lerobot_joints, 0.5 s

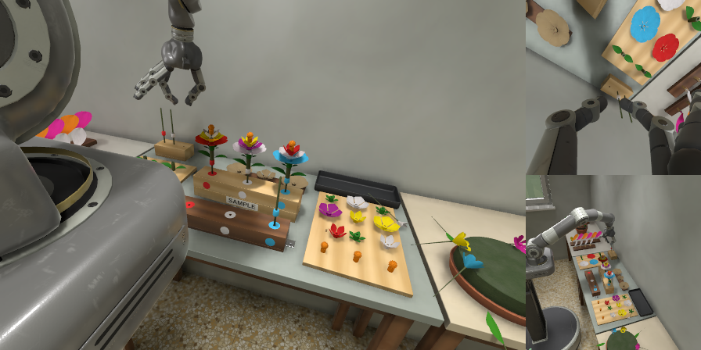R joints 9 53 46 78 -53 62 -101, 711 254 250, 12 17 -98, -57 82 7, 20, tips 0 -22 176, 30 125 157, 0 21 178, -30 125 157. Torso joints 841. Base. Camera -23 -204 451, 85 19 -49, 27 -96 8
{"j1.pos": 8.8, "j2.pos": 52.9, "j3.pos": 45.9, "j4.pos": 78.2, "j5.pos": -52.8, "j6.pos": 62.5, "j7.pos": -100.9, "grip.pos": 13, "thumb_x.pos": 0.0, "thumb_y.pos": -22.4, "thumb_z.pos": 175.8, "index_x.pos": 30.3, "index_y.pos": 124.5, "index_z.pos": 156.9, "middle_x.pos": 0.0, "middle_y.pos": 20.9, "middle_z.pos": 177.7, "ring_x.pos": -30.3, "ring_y.pos": 124.5, "ring_z.pos": 156.9, "t1.pos": 841.1, "forward.pos": 0.0, "left.pos": 0.0, "turn_left.pos": 0.0}

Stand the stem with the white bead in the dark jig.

{"j1.pos": -5.1, "j2.pos": 65.1, "j3.pos": 43.4, "j4.pos": 53.3, "j5.pos": -55.5, "j6.pos": 70.6, "j7.pos": -111.4, "grip.pos": 13, "thumb_x.pos": 0.0, "thumb_y.pos": -22.6, "thumb_z.pos": 175.8, "index_x.pos": 30.3, "index_y.pos": 124.5, "index_z.pos": 157.0, "middle_x.pos": 0.0, "middle_y.pos": 21.0, "middle_z.pos": 177.7, "ring_x.pos": -30.3, "ring_y.pos": 124.5, "ring_z.pos": 157.0, "t1.pos": 841.1, "forward.pos": 0.0, "left.pos": 0.0, "turn_left.pos": 0.0}
